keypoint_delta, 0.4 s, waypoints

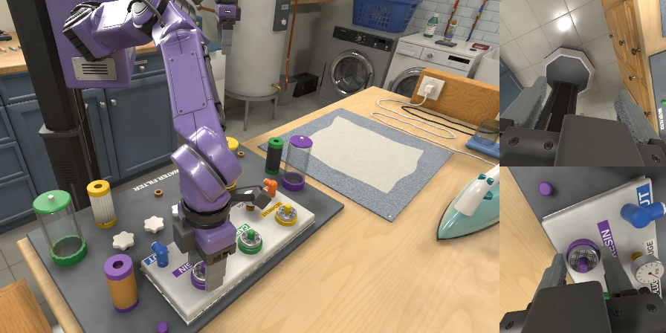R -37 442 340, -1 100 0, -58 0 82, 49. L -61 262 1052, 0 100 0, 22 0 -98, 94. Base. Camera 509, 5 56 83, 100 -8 0

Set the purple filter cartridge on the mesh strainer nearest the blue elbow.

R497482499 L500500500
